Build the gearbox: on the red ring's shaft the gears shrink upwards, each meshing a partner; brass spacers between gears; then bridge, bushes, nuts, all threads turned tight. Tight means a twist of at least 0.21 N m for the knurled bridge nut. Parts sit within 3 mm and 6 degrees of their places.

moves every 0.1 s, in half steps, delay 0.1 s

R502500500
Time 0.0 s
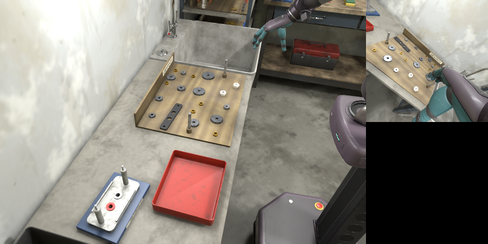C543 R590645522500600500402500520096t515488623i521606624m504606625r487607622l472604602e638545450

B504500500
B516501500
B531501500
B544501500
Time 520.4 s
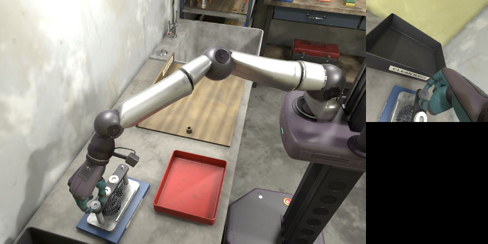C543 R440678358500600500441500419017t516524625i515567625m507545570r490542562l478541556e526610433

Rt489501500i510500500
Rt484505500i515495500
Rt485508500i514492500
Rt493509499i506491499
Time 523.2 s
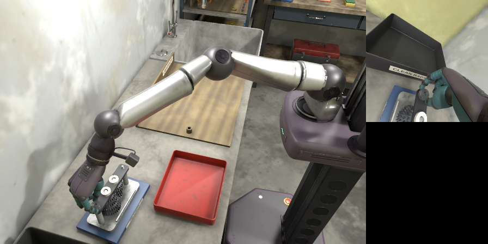C543 R440678358500600500441500419003t500534624i529558626m507545570r490542562l478541556e526610433

Rt512507499
Rt512508498i494492496
Rt513509497i493491496
Rt513510497i493491496
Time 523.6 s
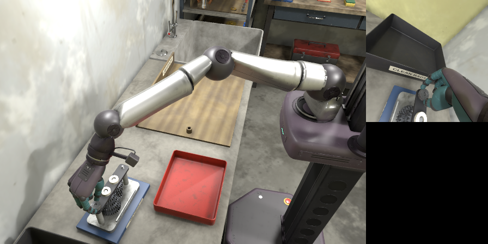C543 R440678358500600500441500419008t505530625i525561626m507545570r490542562l478541556e526610433

Rt512511496i494489496
Rt511513496i496488496
Ri498488496
Rt504499500i498502500
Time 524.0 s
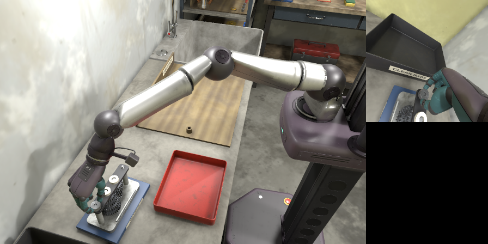C543 R440678358500600500441500419013t514527625i516564626m507545570r490542562l478541556e526610433

Rt502496500i499505500
hold
Rt495497500i505502500
Rt487501500i511499500
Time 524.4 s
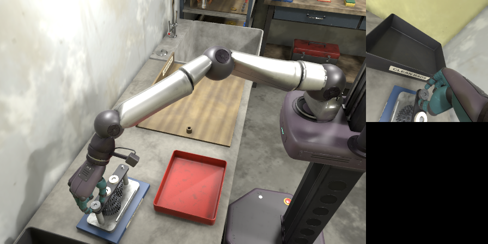C543 R440678358500600500441500419018t516524625i515569626m507545570r490542562l478541556e526610433

Rt483506500i515494500
Rt486508500i513493500
Rt496509499i505491499
Rt505511499i496489498
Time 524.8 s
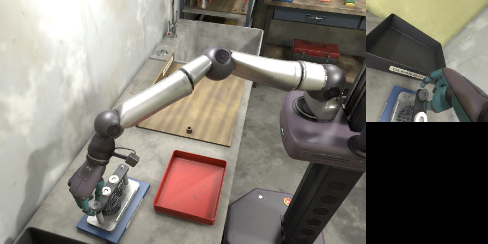C543 R440678358500600500441500419010t498529625i532563626m507545570r490542562l478541556e526610433

Rt510513499i492487497
Rt511508500i494491497
hold
Rt511507499i494492497
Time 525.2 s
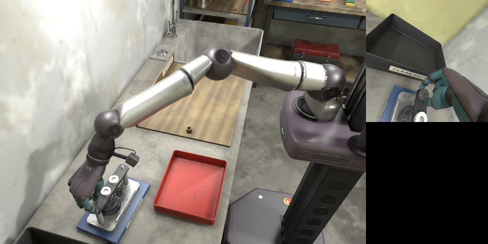C543 R440678358500600500441500419004t501533625i529558626m507545570r490542562l478541556e526610433

Rt512507498i493492496
Rt513508498i493492496
Rt513510497i493491496
Rt513511497i493490496
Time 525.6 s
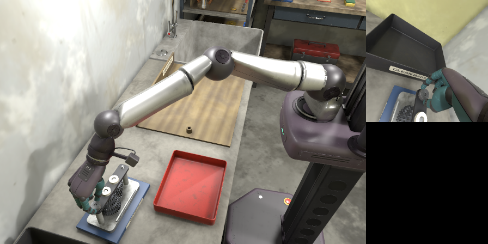C543 R440678358500600500441500419010t506529625i524562626m507545570r490542562l478541556e526610433

Rt512512496i494489496
hold
Rt504500499i498501500
Rt502497500i499504500
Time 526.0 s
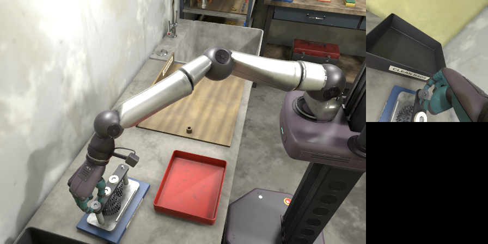C543 R440678358500600500441500419013t515527625i515564625m507545570r490542562l478541556e526610433

Rt501496500i499505500
Rt497497500i502503500
Rt490500500i509500500
Rt484504500i514495500
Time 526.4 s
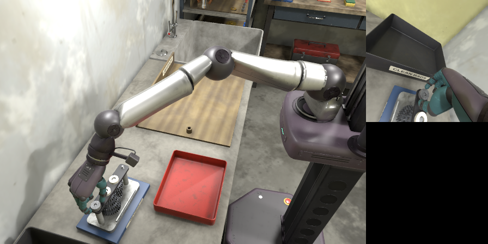C543 R440678358500600500441500419019t514523625i517569626m507545570r490542562l478541556e526610433

Rt484508500i514492500
Rt492509500i508492500
Rt502511499i500491498
Rt509512499i494488497
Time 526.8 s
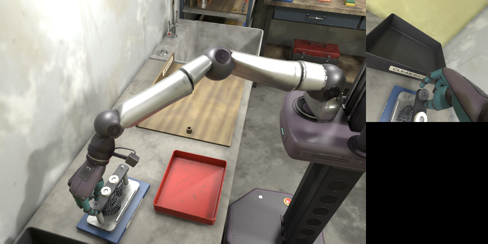C543 R440678358500600500441500419007t498531625i532561626m507545570r490542562l478541556e526610433

Rt510511498i493488496
Rt511507500i494492498
Rt511506499i494492497
Rt512507499i493492497
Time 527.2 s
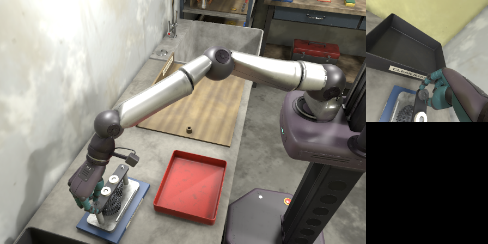C543 R440678358500600500441500419004t501533625i529558626m507545570r490542562l478541556e526610433

Rt512508498i493492496
Rt513509497i493492496
Rt513511497i493491496
Rt512512496i494489496
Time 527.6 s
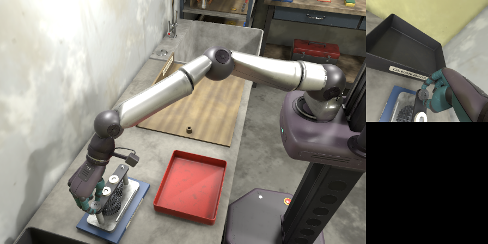C543 R440678358500600500441500419011t507528625i522563626m507545570r490542562l478541556e526610433

Rt511513496i496488496
hold
Rt503499500i499502500
Rt501496500i499505500
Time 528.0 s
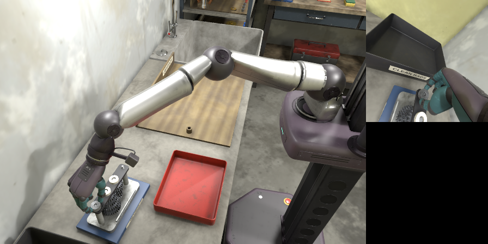C543 R440678358500600500441500419013t516527625i515564625m507545570r490542562l478541556e526610433

Rt499496500i500505500
Rt493498500i506502500
Rt487502500i513498500
Rt484507500i516493500
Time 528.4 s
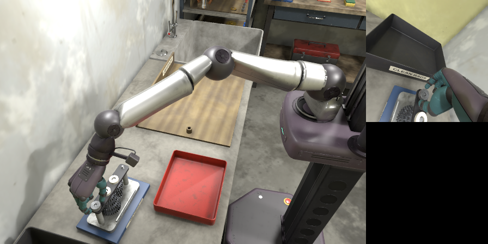C543 R440678358500600500441500419019t511523625i519569626m507545570r490542562l478541556e526610433

Rt489509500i511492500
Rt497510499i502491499
Rt506512499i495489498
Rt510512499i493487497
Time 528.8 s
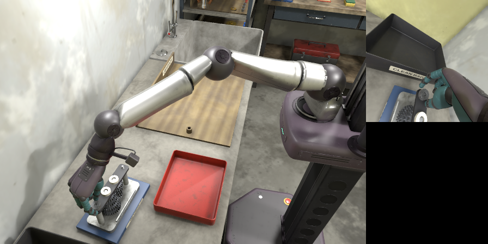C543 R440678358500600500441500419004t499533625i531559625m507545570r490542562l478541556e526610433

Rt511507500i494491498
Ri495492497
Rt511507499i495492496
Rt511508498i495492496
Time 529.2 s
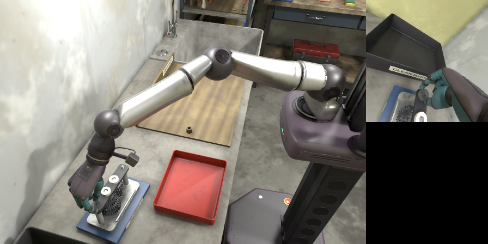C543 R440678358500600500441500419004t502533625i528559626m507545570r490542562l478541556e526610433

Rt512508498i494492496
Ri493491496
Rt511509497i494491496
Rt510511497i495490496
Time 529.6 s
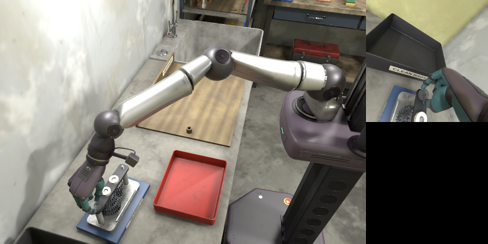C543 R440678358500600500441500419009t506529625i523562626m507545570r490542562l478541556e526610433

Rt510511497
Rt502499500i499501500
Rt500496500i501504500
Rt499496500i502504500
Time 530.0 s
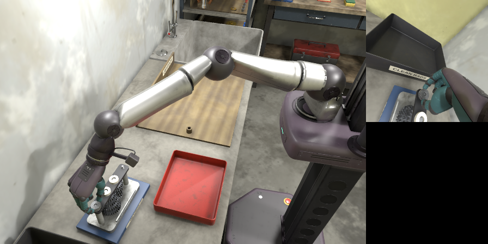C543 R440678358500600500441500419014t509526625i520565626m507545570r490542562l478541556e526610433

Rt497498500i504502500
Rt493502500i507499500
Rt490506500i509495500
Rt491507500i508494500
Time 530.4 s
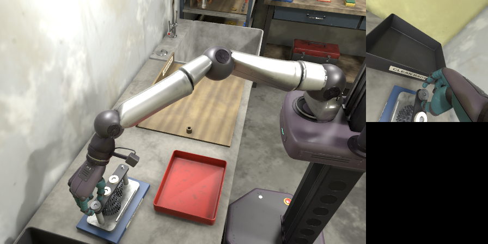C543 R440678358500600500441500419016t504525625i527567626m507545570r490542562l478541556e526610433

Rt497507500i503493500
Rt505510499i497491498
Rt510512499i493488497
Rt511508499i493491497
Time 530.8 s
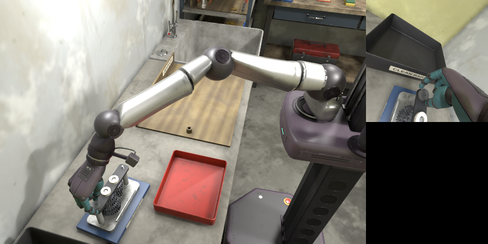C543 R440678358500600500441500419003t500534625i531558625m507545570r490542562l478541556e526610433

Rt510507500
hold
Ri496491497
Rt509509499
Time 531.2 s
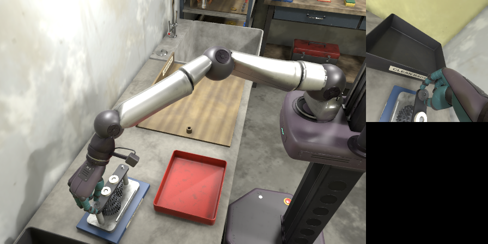C543 R440678358500600500441500419005t502532625i528559626m507545570r490542562l478541556e526610433

hold
Ri496491497
Rt509509499
hold
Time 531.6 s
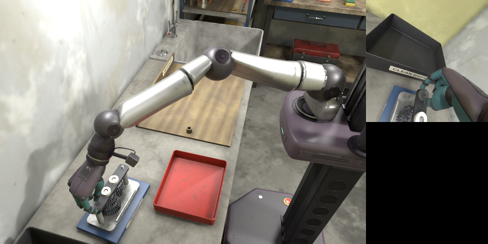C543 R440678358500600500441500419006t502532625i528559626m507545570r490542562l478541556e526610433

Rt507512498i496489496
Rt504508499i498494498
Rt499501499i502500499
Rt497497500i504504500
Rt499496500i501505500
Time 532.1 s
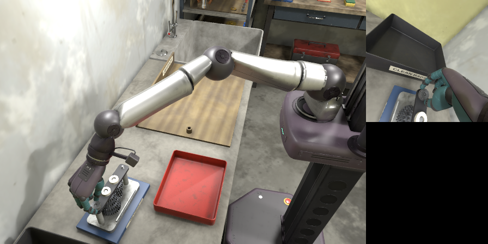C543 R440678358500600500441500419007t501531624i530561625m507545570r490542562l478541556e526610433

Rt505494500i495507500
Rt511493500i489506500
Rt513494500i488505500
Rt498501500i501499500
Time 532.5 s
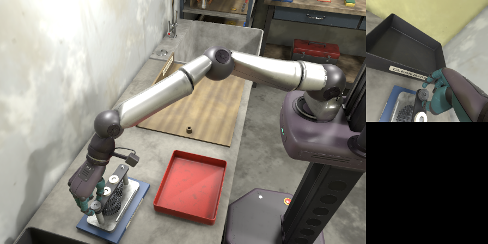C543 R440678358500600500441500419019t510524625i520569626m507545570r490542562l478541556e526610433

Rt502500500i498501500m500499503r500500502l500499501
Rt504500500i495502500m499499504l500500502
Rt507500500i494501500m499499504r500500502l500500502
R502488502t504496500i497504500
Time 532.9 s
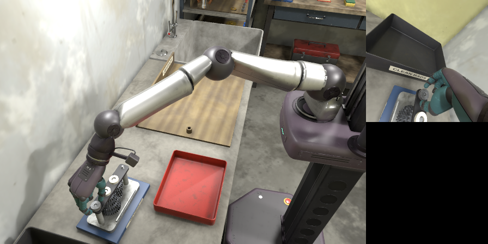C543 R440678358500600500441500419018t514524625i516570626m506544573r490542564l478541558e526610433

R504472502m500500501r500499501l500499501
R507456514e505482516
R514448535500502500500r500499501e508466538
R520450565502504500500l501499501e514456563
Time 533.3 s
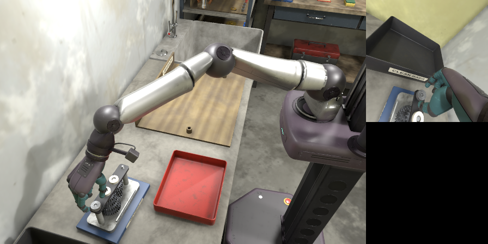C543 R441672360500600500441500419023t515520625i515573626m506544574r490541565l478540559e526607436

R530458588500508500500
R535470608500510500500
R538478618500512500500
R540484624500514500500
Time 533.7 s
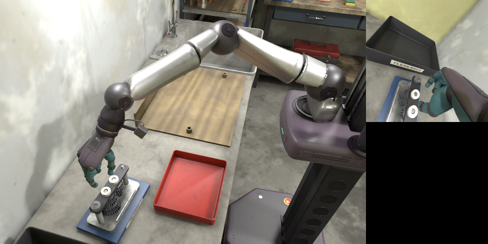C543 R446666378499600500436500423024t516520625i515573626m506544574r490540566l479539560e532595453

R540490624500514500500
R540494624500514498500
R540496624500514498500e553470583
R540498624500514498500e555474581
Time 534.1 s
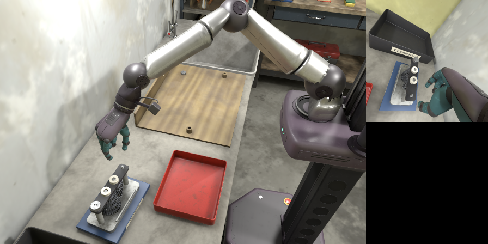C543 R453665400500600500430500429024t516520625i515573626m506544574r490540566l479539560e541587469

R540500626500514500500e559478578
R540500626500514500500e559482572
R540504624500514500500
R538504624500514500500
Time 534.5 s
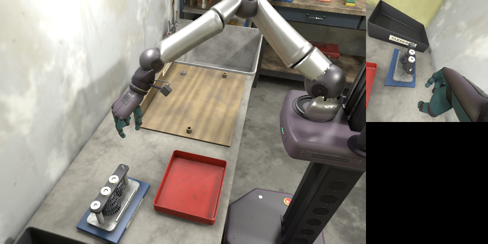C543 R460665423499600500423499436024t516520625i515573626m506544574r490540566l479539560e553583482

R540506624500512500500
R540506624500514500500
R540508622500514500500
R538508622502514498500e562508554
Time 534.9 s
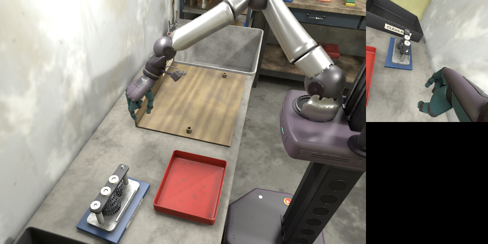C543 R467666446499600500418499443024t516520625i515573626m506544574r490540566l479539560e565582493

R538510622502514498500e560514552
R538510624500514500500e561516550
R540512624500514500500e561516546
R540514622500512500500
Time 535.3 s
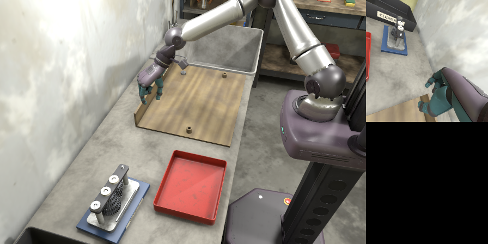C543 R473668468500600500413500450024t516520625i515573626m506544574r490540566l479539560e576584503

R538514620500512500500
R538516620500514500500
R538514622500514500500
R540516622502514500500
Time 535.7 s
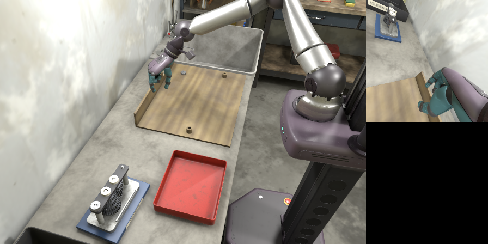C543 R480671491499600500409499458024t515520625i515573626m506544574r490540566l479539560e586588509

R540518620502514500500
R538520620502514500500e542536527
R538520620500514500500
R538522620500514500500
